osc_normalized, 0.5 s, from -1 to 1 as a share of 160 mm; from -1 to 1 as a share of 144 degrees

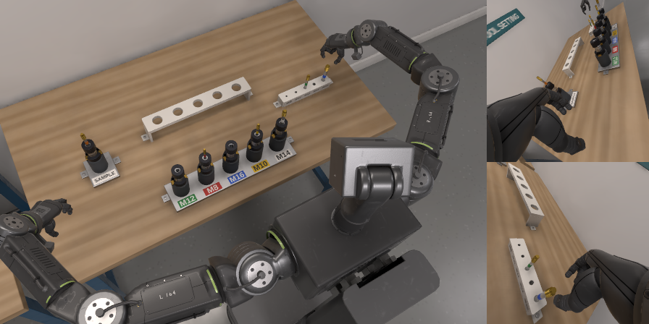R 615 -423 150, 0 0 -100, 87 50 0, 21, tips 13 16 105, 13 63 105, 5 37 63, -8 34 55, -18 33 50. L 444 564 202, 0 0 -100, -70 71 0, 51, tips 13 -8 105, 20 -71 105, 5 -71 106, -8 -34 56, -18 -33 50. Base. Camera -79 367 1284, 38 -26 -89, -48 -87 5

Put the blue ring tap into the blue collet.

[0.004, 0.003, -0.186, 0.000, 0.000, 0.000, 0.73, 0.003, 0.037, -0.001, 0.002, -0.036, -0.001, 0.000, 0.000, 0.000, 0.000, 0.000, 0.000, -0.001, 0.003, -0.011, 0.000, 0.000, 0.000, 0.000, 0.000, 0.000, -0.27, 0.000, 0.000, 0.000, 0.000, 0.000, 0.000, 0.000, 0.000, 0.000, 0.000, 0.000, 0.000, 0.000, 0.000, 0.000, 0.000, 0.000, 0.000]
